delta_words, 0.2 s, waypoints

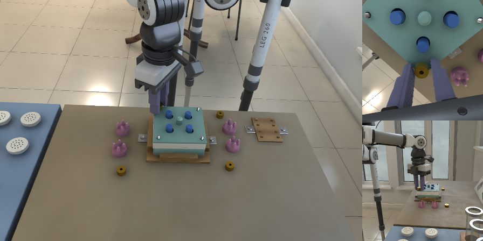R -16 420 485, 1 100 0, -45 0 -90, 24. Base. Camera 489, 6 69 72, 100 -8 0

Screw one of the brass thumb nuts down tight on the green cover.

R ccw 25 B500500500
